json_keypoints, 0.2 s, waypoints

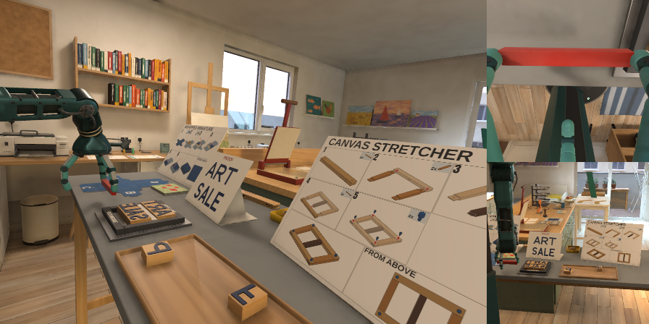R 218 262 71, 0 0 -100, 14 -99 0, 138, tips 0 -87 151, 72 42 152, -53 31 153. Base. Camera 635 -498 271, 4 99 -14, 100 -3 7
{"arm": {"points": [217.6, 261.6, 190.6, 206.2, 340.3, 70.9, 229.0, 183.7, 70.4], "thumb": [0.0, -87.2, 150.6], "index": [72.2, 41.7, 151.6], "middle": [-53.4, 30.8, 152.5]}, "base": [0.0, 0.0, 0.000]}

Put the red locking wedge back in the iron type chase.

{"arm": {"points": [236.2, 237.3, 203.6, 225.4, 308.8, 83.8, 246.0, 166.5, 83.4], "thumb": [0.0, -76.3, 154.0], "index": [60.2, 34.8, 155.4], "middle": [-53.3, 31.1, 152.4]}, "base": [-0.2, 0.0, 0.000]}
